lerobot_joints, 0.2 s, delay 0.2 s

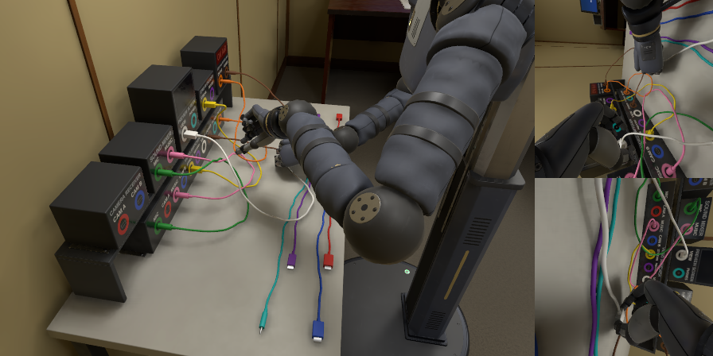R joints -7 10 -52 97 -58 -70 19, 390 -93 12, 37 -68 -63, 87 49 -1, 9, tips 14 30 124, 15 64 125, 6 44 69, -10 41 61, -21 40 55. L joints 32 52 -67 126 17 -36 -24, 464 92 179, 75 -1 -66, 0 100 -1, 18, tips 15 -24 124, 16 -70 126, 6 -44 74, -10 -40 66, -21 -39 59. Torso joints 799. Base. Camera 266 829 673, 15 -78 -61, -98 -18 0
{"right_j1.pos": -6.6, "right_j2.pos": 9.8, "right_j3.pos": -52.3, "right_j4.pos": 97.2, "right_j5.pos": -58.4, "right_j6.pos": -70.1, "right_j7.pos": 19.3, "right_grip.pos": 9, "right_thumb_x.pos": 13.9, "right_thumb_y.pos": 30.1, "right_thumb_z.pos": 124.0, "right_index_x.pos": 15.1, "right_index_y.pos": 63.8, "right_index_z.pos": 125.5, "right_middle_x.pos": 6.5, "right_middle_y.pos": 43.7, "right_middle_z.pos": 68.7, "right_ring_x.pos": -9.5, "right_ring_y.pos": 40.7, "right_ring_z.pos": 61.2, "right_little_x.pos": -21.3, "right_little_y.pos": 40.4, "right_little_z.pos": 54.9, "left_j1.pos": 32.0, "left_j2.pos": 52.3, "left_j3.pos": -66.8, "left_j4.pos": 125.6, "left_j5.pos": 16.8, "left_j6.pos": -35.9, "left_j7.pos": -23.7, "left_grip.pos": 18, "left_thumb_x.pos": 14.9, "left_thumb_y.pos": -24.1, "left_thumb_z.pos": 124.2, "left_index_x.pos": 15.5, "left_index_y.pos": -69.8, "left_index_z.pos": 125.9, "left_middle_x.pos": 6.4, "left_middle_y.pos": -43.6, "left_middle_z.pos": 74.2, "left_ring_x.pos": -9.7, "left_ring_y.pos": -40.2, "left_ring_z.pos": 65.9, "left_little_x.pos": -20.9, "left_little_y.pos": -39.1, "left_little_z.pos": 59.1, "t1.pos": 799.3, "forward.pos": 0.0, "left.pos": 0.0, "turn_left.pos": 0.0}

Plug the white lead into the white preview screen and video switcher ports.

{"right_j1.pos": -7.0, "right_j2.pos": 11.0, "right_j3.pos": -53.5, "right_j4.pos": 98.2, "right_j5.pos": -58.5, "right_j6.pos": -68.6, "right_j7.pos": 18.9, "right_grip.pos": 11, "right_thumb_x.pos": 14.0, "right_thumb_y.pos": 28.3, "right_thumb_z.pos": 123.9, "right_index_x.pos": 15.1, "right_index_y.pos": 64.5, "right_index_z.pos": 125.2, "right_middle_x.pos": 6.4, "right_middle_y.pos": 43.6, "right_middle_z.pos": 69.3, "right_ring_x.pos": -9.6, "right_ring_y.pos": 41.0, "right_ring_z.pos": 61.3, "right_little_x.pos": -21.1, "right_little_y.pos": 40.3, "right_little_z.pos": 54.7, "left_j1.pos": 32.0, "left_j2.pos": 52.4, "left_j3.pos": -66.8, "left_j4.pos": 125.6, "left_j5.pos": 16.8, "left_j6.pos": -35.9, "left_j7.pos": -23.7, "left_grip.pos": 18, "left_thumb_x.pos": 15.0, "left_thumb_y.pos": -23.7, "left_thumb_z.pos": 124.2, "left_index_x.pos": 15.4, "left_index_y.pos": -70.1, "left_index_z.pos": 125.8, "left_middle_x.pos": 6.3, "left_middle_y.pos": -43.7, "left_middle_z.pos": 74.4, "left_ring_x.pos": -9.8, "left_ring_y.pos": -40.2, "left_ring_z.pos": 66.0, "left_little_x.pos": -20.6, "left_little_y.pos": -39.1, "left_little_z.pos": 59.2, "t1.pos": 799.3, "forward.pos": 0.1, "left.pos": 0.0, "turn_left.pos": 0.0}
